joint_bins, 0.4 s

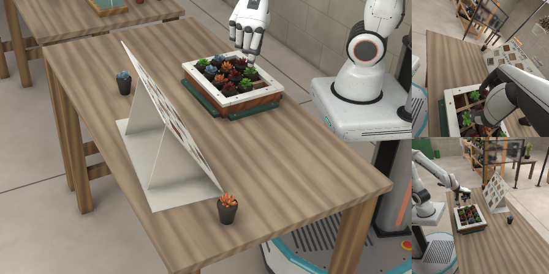R joints 26 -12 128 16 84 -132, 413 -25 151, 1 0 -100, 42 91 0, 41, tips 21 23 176, 21 110 178, 9 62 102, -14 57 90, -30 55 80. Torso joints 457. Base. Camera 761 1387 914, -11 -79 -60, -99 13 1

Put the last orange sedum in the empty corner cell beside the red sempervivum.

72 119 133 146 91 186 78 128 128 128 128 128 128 128 128 128 128 128 130 128 128 129 128 128 128 128
